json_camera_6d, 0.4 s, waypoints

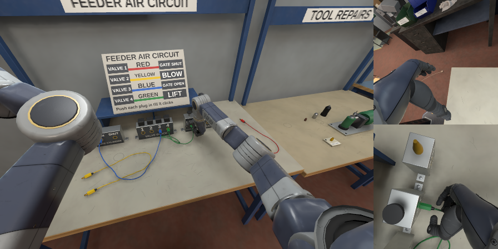R 23 31 846, -63 40 67, 77 46 45, 14, tips 17 26 106, 17 68 108, 7 44 74, -10 40 66, -22 39 60. L -549 57 355, -1 73 68, 64 -52 57, 96, tips 15 12 123, 21 -106 124, 4 -106 125, -13 -107 122, -28 -104 102. Base. Camera 601, 0 -78 -63
{"right": {"position": [0.023, 0.031, 0.846], "rotation": [0.122, -0.793, 0.597, 0.769, 0.456, 0.448], "gripper": 0.014, "thumb": [0.017, 0.026, 0.106], "index": [0.017, 0.068, 0.108], "middle": [0.007, 0.044, 0.074], "ring": [-0.010, 0.040, 0.066], "little": [-0.022, 0.039, 0.060]}, "left": {"position": [-0.549, 0.057, 0.355], "rotation": [-0.768, -0.438, 0.466, 0.640, -0.519, 0.567], "gripper": 0.096, "thumb": [0.015, 0.012, 0.123], "index": [0.021, -0.106, 0.124], "middle": [0.004, -0.106, 0.125], "ring": [-0.013, -0.107, 0.122], "little": [-0.028, -0.104, 0.102]}, "base": [0.000, 0.000, 0.000]}

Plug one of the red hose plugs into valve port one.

{"right": {"position": [0.050, 0.017, 0.701], "rotation": [0.123, -0.793, 0.597, 0.769, 0.456, 0.448], "gripper": 0.014, "thumb": [0.017, 0.027, 0.106], "index": [0.017, 0.068, 0.107], "middle": [0.007, 0.044, 0.073], "ring": [-0.010, 0.040, 0.066], "little": [-0.021, 0.039, 0.059]}, "left": {"position": [-0.548, 0.057, 0.354], "rotation": [-0.768, -0.438, 0.466, 0.640, -0.519, 0.567], "gripper": 0.096, "thumb": [0.015, 0.012, 0.123], "index": [0.021, -0.106, 0.124], "middle": [0.004, -0.106, 0.125], "ring": [-0.013, -0.107, 0.122], "little": [-0.028, -0.104, 0.102]}, "base": [0.000, 0.000, 0.000]}
